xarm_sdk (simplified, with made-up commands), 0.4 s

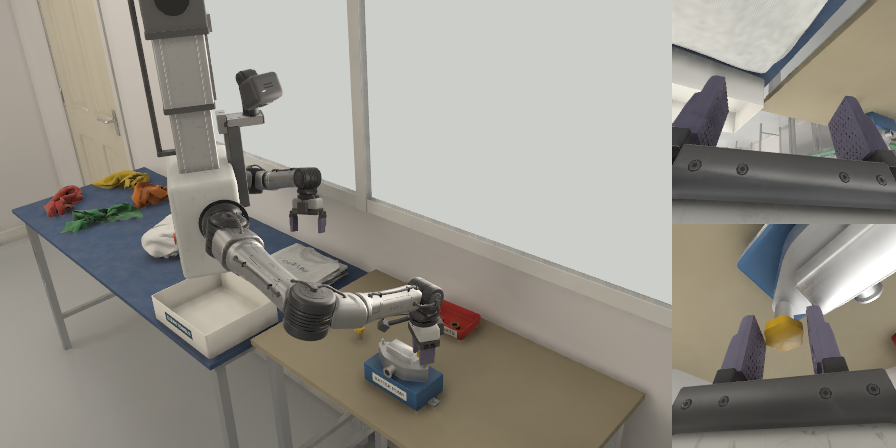R 474 -481 145, 0 0 -100, 5 100 0, 40. L 326 221 190, -14 -32 -94, 79 -61 9, 94. Base. Camera -3 -1705 1173, 19 87 -45, 97 -25 -6
right.set_servo_cartesian([474.5, -481.3, 145.1, 180.0, 0.1, 177.2])
right.set_gripper_position(362)
left.set_servo_cartesian([326.1, 220.7, 190.3, 174.5, 19.4, 50.7])
left.set_gripper_position(850)
base.move(0.0, 0.0, 0.0)

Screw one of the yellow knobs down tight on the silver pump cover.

right.set_servo_cartesian([474.7, -481.3, 144.9, 179.9, 0.1, 234.0])
left.set_servo_cartesian([326.0, 220.4, 190.3, 174.5, 19.4, 50.7])
